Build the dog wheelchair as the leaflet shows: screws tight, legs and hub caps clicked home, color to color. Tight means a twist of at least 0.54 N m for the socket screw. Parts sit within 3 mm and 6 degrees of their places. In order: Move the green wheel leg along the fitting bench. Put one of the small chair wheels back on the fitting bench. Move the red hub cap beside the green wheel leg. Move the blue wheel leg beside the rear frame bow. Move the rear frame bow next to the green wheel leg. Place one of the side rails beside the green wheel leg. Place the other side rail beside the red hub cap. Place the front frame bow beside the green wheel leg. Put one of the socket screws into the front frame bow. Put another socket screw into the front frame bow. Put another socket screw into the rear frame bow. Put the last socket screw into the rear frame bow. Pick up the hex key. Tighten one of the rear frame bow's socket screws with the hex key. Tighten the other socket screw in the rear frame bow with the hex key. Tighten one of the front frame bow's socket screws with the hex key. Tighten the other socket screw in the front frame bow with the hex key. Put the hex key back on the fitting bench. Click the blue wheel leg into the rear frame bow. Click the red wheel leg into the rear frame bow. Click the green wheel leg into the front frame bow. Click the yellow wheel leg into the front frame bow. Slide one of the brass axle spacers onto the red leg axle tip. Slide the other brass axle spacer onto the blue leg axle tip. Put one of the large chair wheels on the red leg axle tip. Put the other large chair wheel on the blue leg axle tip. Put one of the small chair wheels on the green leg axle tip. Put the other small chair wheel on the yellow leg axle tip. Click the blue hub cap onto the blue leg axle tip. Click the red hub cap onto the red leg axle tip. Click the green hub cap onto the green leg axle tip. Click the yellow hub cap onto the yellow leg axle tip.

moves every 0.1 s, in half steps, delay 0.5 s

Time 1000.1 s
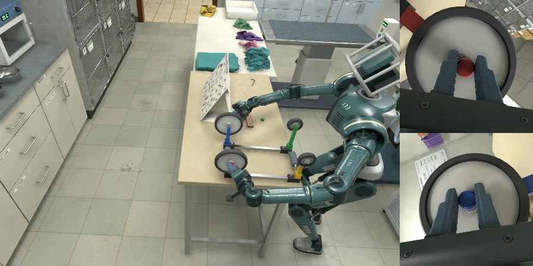C541 R546730540427513433519598499022e653724612 L544731461466521591451413502022e636703411

R500500500500500500492
hold
hold
R500500500500500500511 L501500499500500500503
L506496483
R501500501500500500514 L513488468
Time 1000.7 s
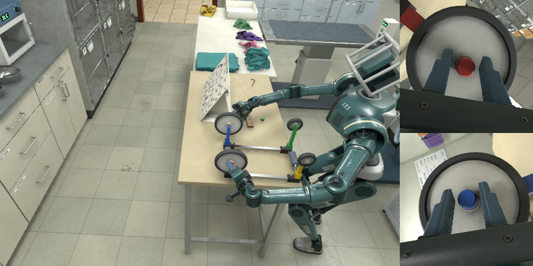C541 R546730540427513433519598499032e653724612 L544731460466521592451413502035e636703411

R510498510 L513460468
R521498519501498501500 L513430482
R532498527506496500500 L511396497
R539500532513492502500 L510374507500500500503
R545506535527482502500 L508362511
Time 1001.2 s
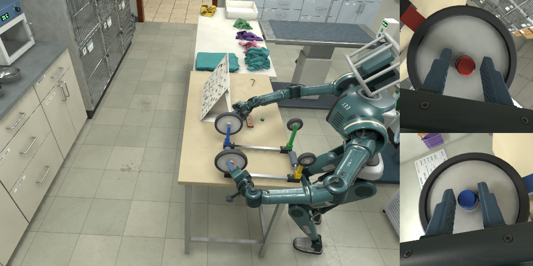C541 R546730540427513433519598499038e653724612 L545730458466521592451413502038e637702410

R549516533538474502500 L508364511
R552518533544470502500 L510368513499500501500e494464506
R555522536547470502500 L511374517494500503500e491462508
R555522539548468501500 L519406529482502507500
R553522540548468501503 L528442543466504514500
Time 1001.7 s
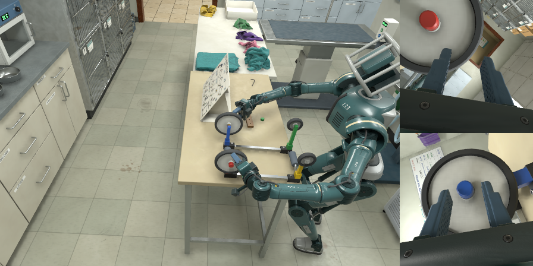C541 R554730546430518431518598507038e658722622 L548705456466521592451413502041e641695406

R553522540548468501500 L539476557450506521500
R555522542547468499500 L546500564439506523500
R556522543547470496500 L547512566435506527500
R556520543547470496500 L544512566433506529500
R556520546548468495500 L546510564433506529500
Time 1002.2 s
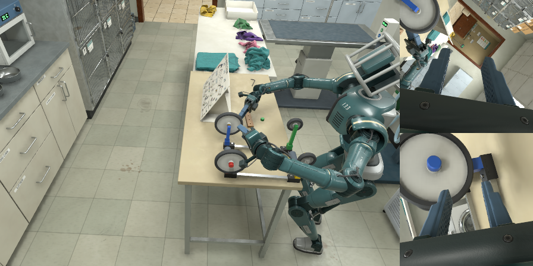C541 R568735556449547428508586550039e662713632 L551675461466529589454412512041e640686408

R557522547548468492500 L544508563432506530500
R557520547547470491500 L543506561435506530500e477450534
R557520550547470491500 L543504564435506530500
R559518552547470488500 L544502563434506533500
R557518550545472486500 L543504561436506532500
